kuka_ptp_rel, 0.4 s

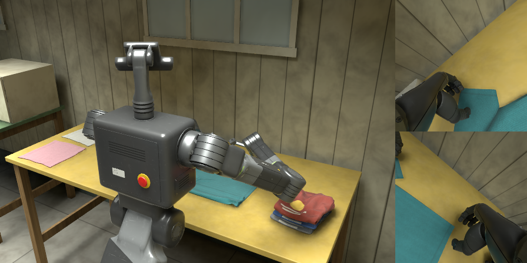R joints 52 34 -60 93 30 -71 51, 557 -159 72, 0 0 -100, 100 1 0, 44, tips 15 17 124, 21 76 125, 4 77 125, -13 77 121, -28 78 109. L joints 60 24 -69 65 35 -56 46, 643 159 36, 2 0 -100, -100 0 -2, 44, tips 15 -17 124, 21 -76 125, 4 -77 125, -12 -77 122, -28 -79 109. Torso joints 338. Base. Camera -831 -707 905, 78 49 -39, 52 -85 -2

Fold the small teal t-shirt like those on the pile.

R: PTP_REL {A1 0.04, A2 0.00, A3 0.02, A4 0.09, A5 0.03, A6 -0.12, A7 0.02}
R: GRIP(44.3)
L: PTP_REL {A1 -0.24, A2 -0.05, A3 -0.03, A4 -0.24, A5 -0.15, A6 0.34, A7 0.01}
L: GRIP(44.6)
